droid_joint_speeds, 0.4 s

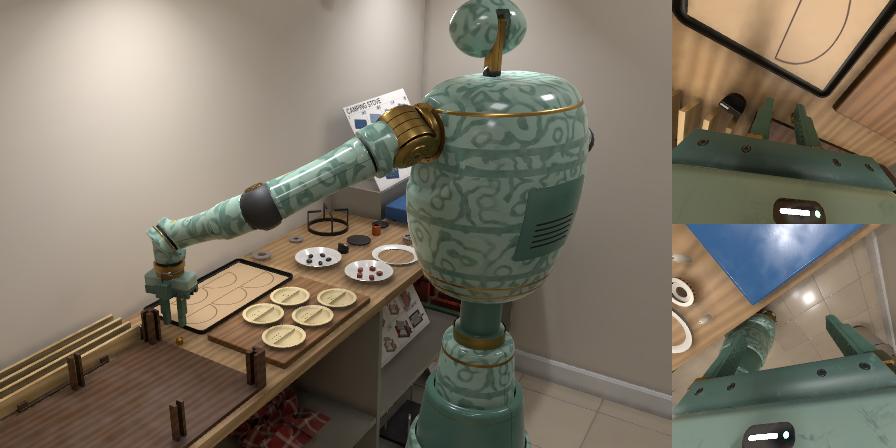R joints 31 59 -40 98 97 -107 60, 409 -395 981, 0 0 -100, 1 -100 0, 110. L joints 37 62 -51 49 102 -78 -51, 383 619 903, 0 0 -100, -81 -59 0, 29. Torso joints 476. Base. Camera -988 1153 1706, 75 -55 -37, -59 -81 0

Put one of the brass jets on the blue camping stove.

[0.00, 0.00, 0.00, 0.00, 0.00, 0.00, 0.00, 0.00, -0.24, 0.25, 0.07, 0.34, 0.07, 0.08, -0.70, 0.74, 0.000, 0.000, 0.000, 0.000]
